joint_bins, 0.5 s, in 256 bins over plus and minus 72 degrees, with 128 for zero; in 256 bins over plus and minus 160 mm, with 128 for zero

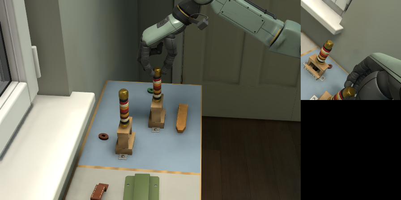R joints -7 -4 120 13 -81 -18, 510 118 184, -1 0 -100, 89 46 0, 15, tips 18 39 148, 30 74 149, 8 73 149, -13 49 76. Torso joints 772. Camera 33 1152 813, 37 -76 -54, -90 -43 0

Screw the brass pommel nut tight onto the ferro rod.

114 126 131 97 130 174 0 128 128 129 128 127 128 128 128 128 128 129 124 128
